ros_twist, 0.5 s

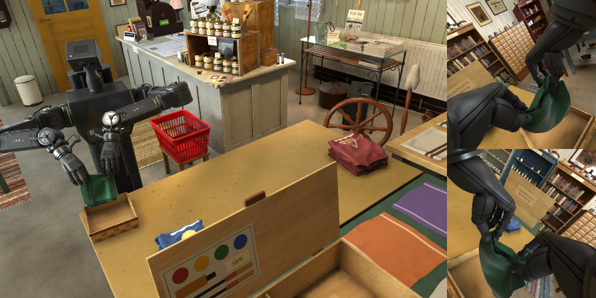R 500 -143 187, 16 18 -97, 94 28 21, 2, tips 17 31 104, 19 47 107, 5 43 104, -9 34 99, -24 40 92. L 493 -66 188, 16 -22 -96, -94 27 -21, 4, tips 16 -32 104, 18 -48 107, 4 -50 105, -10 -39 103, -23 -41 92. Base. Camera 1647 -76 888, -79 34 -52, 43 90 -8

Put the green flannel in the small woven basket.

right_twist: {linear: {x: 0.035, y: 0.005, z: -0.001}, angular: {x: 0.00, y: 0.00, z: 0.00}}
right_gripper: {position: 0.000}
right_thumb: {thumb_x: 0.000, thumb_y: 0.000, thumb_z: 0.000}
right_index: {index_x: 0.000, index_y: 0.000, index_z: 0.000}
right_middle: {middle_x: 0.000, middle_y: 0.000, middle_z: 0.000}
right_ring: {ring_x: 0.000, ring_y: 0.000, ring_z: 0.000}
right_little: {little_x: 0.000, little_y: 0.000, little_z: 0.000}
left_twist: {linear: {x: 0.036, y: 0.005, z: -0.001}, angular: {x: 0.00, y: -0.01, z: 0.00}}
left_gripper: {position: 0.000}
left_thumb: {thumb_x: 0.000, thumb_y: 0.000, thumb_z: 0.000}
left_index: {index_x: 0.000, index_y: 0.000, index_z: 0.000}
left_middle: {middle_x: 0.000, middle_y: 0.000, middle_z: 0.000}
left_ring: {ring_x: 0.000, ring_y: 0.000, ring_z: 0.000}
left_little: {little_x: 0.000, little_y: 0.000, little_z: 0.000}
cmd_vel: {linear: {x: 0.000, y: 0.000}, angular: {z: 0.000}}
